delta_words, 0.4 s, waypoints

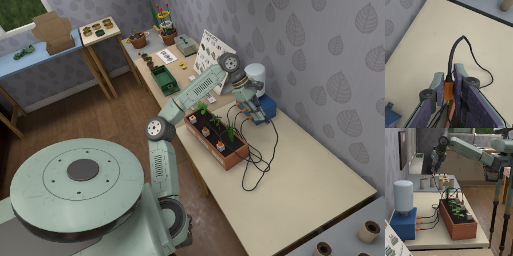R 134 699 701, 39 87 -31, -63 0 -77, 13. Base. Camera 1001, -14 71 69, 98 20 0

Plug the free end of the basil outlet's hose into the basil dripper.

R left 89 down 1 away 63 tipnear 10 ccw 23 tipright 20 close 13 B500500500
